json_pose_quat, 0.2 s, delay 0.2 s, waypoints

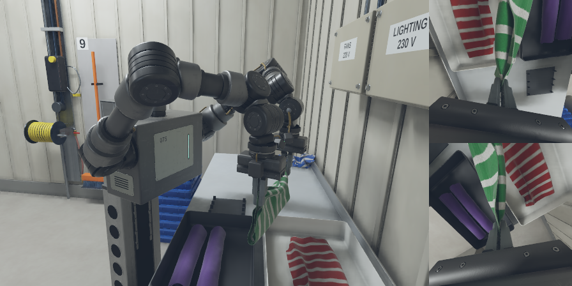R 524 -135 241, 0 1 -100, 100 5 0, 3. L 511 117 241, 0 0 -100, -100 -5 0, 4. Base. Camera 767 -742 558, -51 82 -25, 84 53 1
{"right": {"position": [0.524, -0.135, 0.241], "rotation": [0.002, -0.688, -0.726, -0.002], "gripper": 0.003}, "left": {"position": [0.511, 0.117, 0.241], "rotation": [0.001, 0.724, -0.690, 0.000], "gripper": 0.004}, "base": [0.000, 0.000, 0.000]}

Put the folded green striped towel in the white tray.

{"right": {"position": [0.583, -0.143, 0.235], "rotation": [-0.003, -0.662, -0.750, -0.005], "gripper": 0.000}, "left": {"position": [0.532, 0.100, 0.235], "rotation": [0.001, 0.773, -0.635, -0.001], "gripper": 0.000}}
